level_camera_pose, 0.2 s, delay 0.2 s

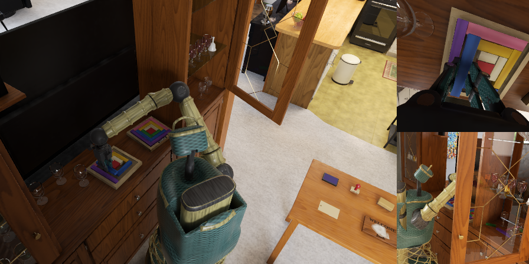R -410 1325 1045, 1 100 1, 53 -1 85, 23. Base. Camera 2307, 6 70 71, 100 -8 0
R398831511501600501553499585023 B500500500

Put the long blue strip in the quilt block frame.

R397833511501600501553499585017
